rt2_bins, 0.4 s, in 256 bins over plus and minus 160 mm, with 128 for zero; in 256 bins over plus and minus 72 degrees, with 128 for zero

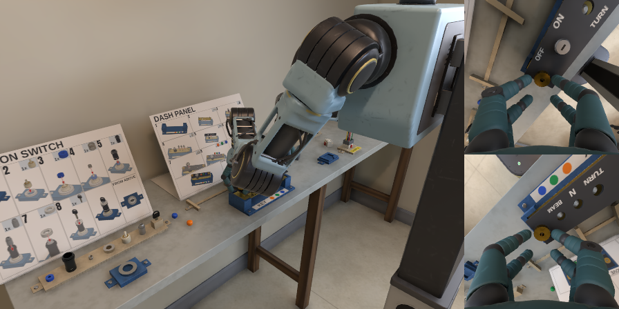R 448 -159 907, 5 -4 -100, 63 77 0, 29, tips 18 -23 131, 19 22 131, -19 22 131, -19 -22 131. L 431 65 907, -3 5 -100, -88 -48 0, 28, tips 18 22 131, 19 -22 131, -19 -22 131, -19 22 131. Base. Camera -182 717 1454, 63 -64 -44, -71 -71 1

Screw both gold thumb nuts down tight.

0 129 140 128 128 128 213 191 128 129 128 128 128 128 128 127 128 128 129 128 123 118 128 128 128 212 191 128 127 128 128 128 128 128 129 129 128 127 128 128 128 128
